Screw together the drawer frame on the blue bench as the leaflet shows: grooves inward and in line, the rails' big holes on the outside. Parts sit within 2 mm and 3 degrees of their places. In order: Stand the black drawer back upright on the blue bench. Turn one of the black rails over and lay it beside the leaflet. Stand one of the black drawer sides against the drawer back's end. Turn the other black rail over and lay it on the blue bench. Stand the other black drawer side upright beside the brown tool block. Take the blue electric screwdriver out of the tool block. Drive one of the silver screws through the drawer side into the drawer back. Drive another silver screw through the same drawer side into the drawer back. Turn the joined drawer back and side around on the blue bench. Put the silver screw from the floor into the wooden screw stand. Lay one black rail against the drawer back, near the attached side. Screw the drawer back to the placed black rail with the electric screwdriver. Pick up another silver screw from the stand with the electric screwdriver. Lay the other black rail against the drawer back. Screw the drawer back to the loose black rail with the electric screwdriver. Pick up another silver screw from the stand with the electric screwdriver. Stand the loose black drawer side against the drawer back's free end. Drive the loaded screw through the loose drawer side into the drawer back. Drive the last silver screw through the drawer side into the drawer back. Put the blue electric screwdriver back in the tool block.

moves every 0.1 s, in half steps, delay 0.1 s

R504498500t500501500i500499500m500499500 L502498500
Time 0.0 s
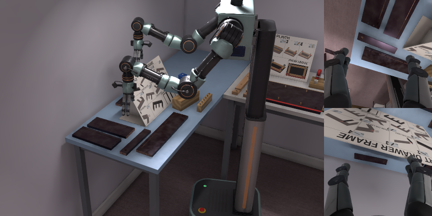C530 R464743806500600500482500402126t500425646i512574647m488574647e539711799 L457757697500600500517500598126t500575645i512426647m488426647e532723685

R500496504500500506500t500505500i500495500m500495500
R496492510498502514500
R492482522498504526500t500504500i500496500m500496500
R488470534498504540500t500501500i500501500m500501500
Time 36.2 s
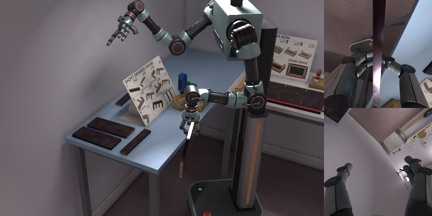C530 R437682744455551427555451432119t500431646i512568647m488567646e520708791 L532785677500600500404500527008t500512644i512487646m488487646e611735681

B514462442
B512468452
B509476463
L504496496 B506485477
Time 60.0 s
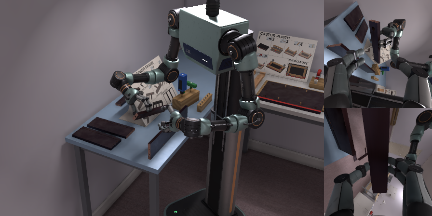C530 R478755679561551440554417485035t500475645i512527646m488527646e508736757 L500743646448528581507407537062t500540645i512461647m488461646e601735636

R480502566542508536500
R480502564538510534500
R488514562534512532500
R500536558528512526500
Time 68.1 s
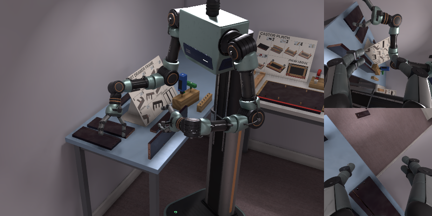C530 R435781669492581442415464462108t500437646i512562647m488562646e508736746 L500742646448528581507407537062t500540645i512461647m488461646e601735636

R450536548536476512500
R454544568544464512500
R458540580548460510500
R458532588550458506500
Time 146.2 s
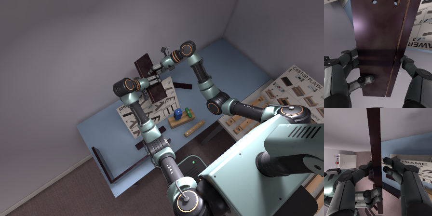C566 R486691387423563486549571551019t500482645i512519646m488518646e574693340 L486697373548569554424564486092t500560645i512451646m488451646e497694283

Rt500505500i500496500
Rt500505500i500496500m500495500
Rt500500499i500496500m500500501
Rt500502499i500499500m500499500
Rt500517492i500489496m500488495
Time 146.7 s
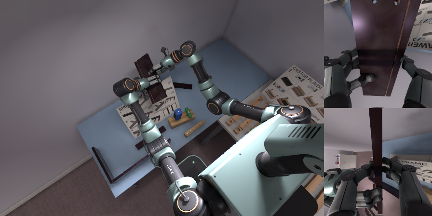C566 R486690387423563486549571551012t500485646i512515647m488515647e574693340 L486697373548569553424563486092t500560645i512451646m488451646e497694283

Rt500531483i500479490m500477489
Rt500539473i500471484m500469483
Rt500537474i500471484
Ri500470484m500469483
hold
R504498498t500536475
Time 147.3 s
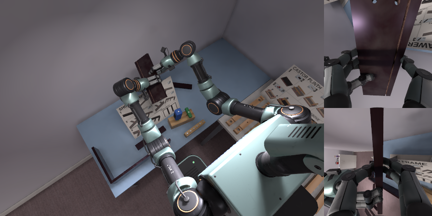C566 R486691387423563486549571551008t500489645i512514646m488513646e574693340 L487697373548569553424563486092t500560645i512451646m488451646e497694283

hold
Lt500461498i500531496m500530496
Lt500486501i500511500m500510500
Lt500501500i500499500m500499500
Lt500502500i500498500m500498500
Lt500503500i500497500m500497500
R503496496500500500500 Lt500503500i500496500m500496500
Lt500507500i500488500m500488500
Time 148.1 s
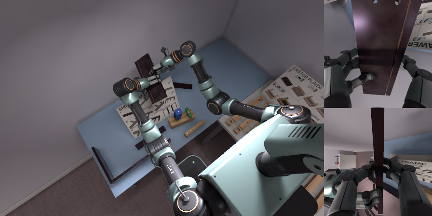C566 R487691387424563486549571550008t500489645i512514646m488513646e574693340 L486697373548569554424563486098t500563645i512448646m488448647e497694283

L503500496t500507500i500485500m500485500
Lt500504500
Lt500500501m500494500
hold
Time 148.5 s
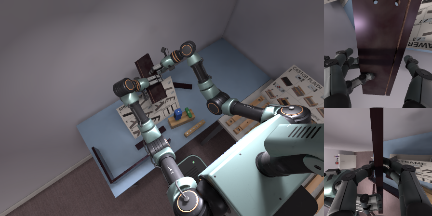C566 R487691387424563486549571550008t500489645i512514646m488514646e574693340 L486697373548569554424563486120t500570645i512433647m488433647e497694283

hold
L503496496t500499500
L498490492
L491484486
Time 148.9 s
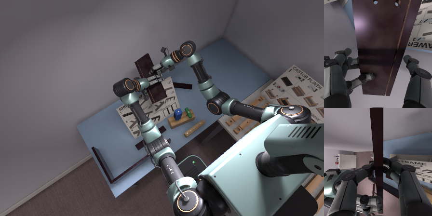C566 R487691387424563486549571551008t500489645i512514646m488514646e574693340 L487697373548569554424563486120t500569646i512433647m488432647e497694283

L482472475
R506498499 L476460467
R521504508503500496500 L472454465
R543510520503500492500 L473456466
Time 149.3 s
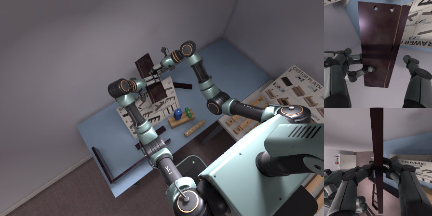C566 R487691387424563486549571551008t500489645i512514646m488514646e575693340 L482690368548569554424563486119t500569645i512433647m488432647e494694282

R566518533506498488500 L482468475
R585524544507498486500 L490478483
R595528550508498483500t500535476i500470483m500468482 L498488492
R596528549508498483500 L503494496
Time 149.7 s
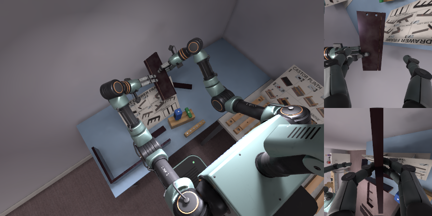C566 R501696395430570489555564554008t500489645i512514646m488514646e582695345 L478685363548569554424563486119t500569645i512433647m488432647e488692280

R596528549508496483500
R596528549507496481500
R596528549507498481500
R593528547508498483500
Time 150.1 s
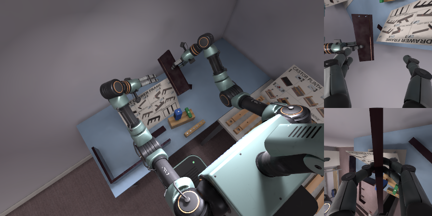C566 R519702405438578491560554558008t500489645i512514646m488513646e594695352 L478685364548569554424563486119t500569645i512433647m488432647e488691280

R596530548507498481500
R596530548508498481500
R584534538508498481500
R576544526508496481500
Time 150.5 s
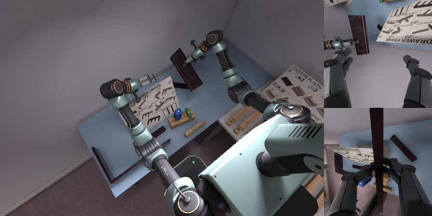C566 R541710417451587495566541562008t500489645i512514646m488513646e605694357 L478685364548569554424563486119t500569645i512433647m488432647e488691280

R551560500506494480500
R531578477505492478500
R513590456504490476500
R504592447504490476500
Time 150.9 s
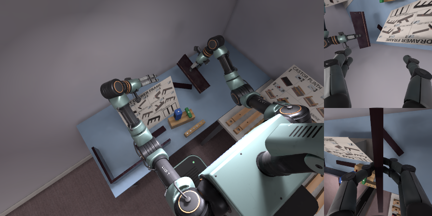C566 R551725416464593497569529567008t500489645i512514646m488513646e610698355 L478685364548569554424563486119t500569645i512433647m488432647e488691280

R500594445504492476500
R500596445504492476500
R503598445504490476500
R504596447504490476500
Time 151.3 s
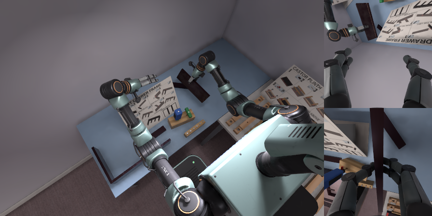C566 R552745406481598498568515572008t500489645i512514646m488513646e606707343 L478685364548569554424563486119t500569645i512433647m488432647e488691280

R504594447502490477500
R502584453503492479500
R503564463503494483500
R501542475502496490500
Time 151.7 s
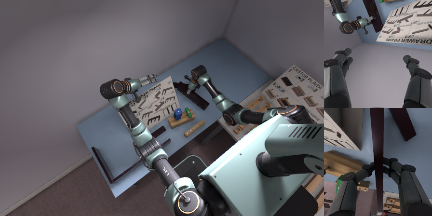C566 R553765396497600499564502577008t500489645i512514646m488513646e601712332 L478685364548569554424563486119t500569645i512433647m488432647e488691280

R503516488502498495500
R502502495
R501496497500500500500
hold
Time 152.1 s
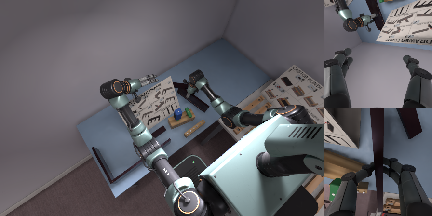C566 R553769394500600500563499578008t500489645i512514646m488513646e599714328 L478685364548569554424563486119t500569645i512433647m488432647e488691280

hold
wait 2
R502494499
R500494500t500535477m500468481 L500498496
hold
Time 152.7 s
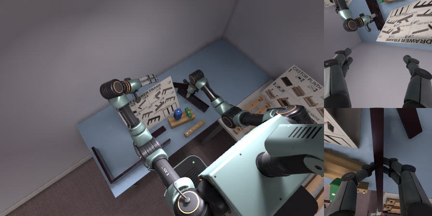C566 R553769394500600500563500577008t500489645i512514646m488513646e599714329 L478685364548569554424563486119t500569645i512433647m488432647e488691280

hold
hold
R500506496499500498500
R500518496
R498534496498498496500
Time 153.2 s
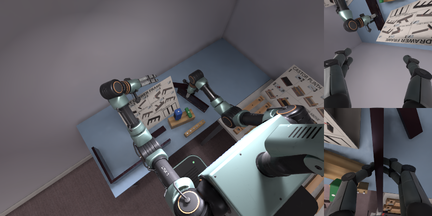C566 R553770394501600500563500577008t500489645i512514646m488513646e599713329 L478685363548569554424563486119t500569645i512433647m488432647e487691280

R496542497499496494500
R496540495
R498528496
R501514497499500498500
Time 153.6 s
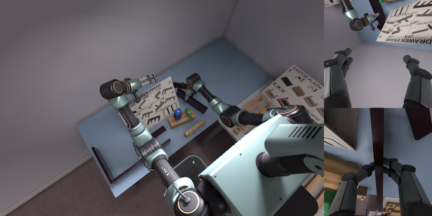C566 R552779394504600499562498579008t500489645i512514646m488513646e596712329 L478685363548569554424563486119t500569645i512433647m488432647e487691280

R501508497
hold
hold
hold
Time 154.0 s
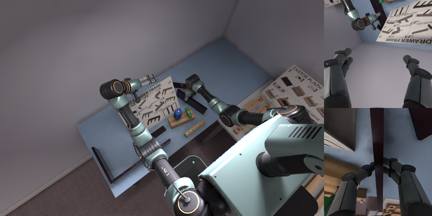C566 R552781394504600499562498579008t500489645i512514646m488513646e596712330 L478685363548569554424563486119t500569645i512433647m488432647e487691280

Rt500519491i500484493m500482492
Rt500501500i500499500m500499500
Rt500499500i500501500m500501500
Rt500498500i500503500m500503500
Rt500497499i500503499m500503499
Rt500491500i500508500m500507500
